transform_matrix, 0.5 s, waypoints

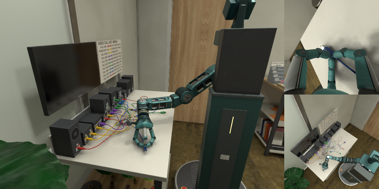R -357 427 9, -58 -17 -80, 76 23 -60, 9, tips 0 -13 135, 11 7 136, -11 6 137. Base. Camera -993 284 535, 91 22 -35, 23 -97 -1
matrix: -0.287 0.763 -0.578 -0.357 0.958 0.228 -0.175 0.427 -0.001 -0.604 -0.797 0.009; gripper: 0.009; thumb: 0.000 -0.013 0.135; index: 0.011 0.007 0.136; middle: -0.011 0.006 0.137
base: 0.000 0.000 0.000

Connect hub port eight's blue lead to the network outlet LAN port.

matrix: -0.287 0.764 -0.578 -0.357 0.958 0.228 -0.174 0.427 -0.001 -0.604 -0.797 0.012; gripper: 0.020; thumb: 0.000 -0.018 0.136; index: 0.015 0.009 0.136; middle: -0.016 0.009 0.137
